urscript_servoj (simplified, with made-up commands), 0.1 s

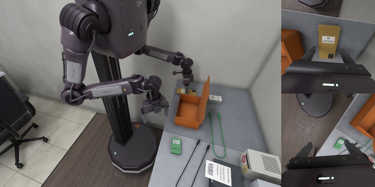R joints -18 19 -34 123 26 -94 52, 310 -120 166, 8 0 -100, 64 77 5, 110. L joints -24 3 18 101 -25 -68 26, 338 334 50, 16 5 -99, -28 96 0, 84. Torso joints 945. Base. Camera 525 -538 753, -44 61 -66, 84 55 -5
right: servoj([-0.3193, 0.3396, -0.5954, 2.1492, 0.4585, -1.6362, 0.9094])
right: rq_move(0)
left: servoj([-0.4115, 0.0490, 0.3213, 1.7690, -0.4445, -1.1800, 0.4466])
left: rq_move(60)
set_torso([0.945])
set_base([0.000, 0.000, 0.0000])

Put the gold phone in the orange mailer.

left: servoj([-0.4090, 0.0560, 0.3124, 1.7555, -0.4348, -1.1699, 0.4468])
set_base([0.000, 0.000, 0.0002])
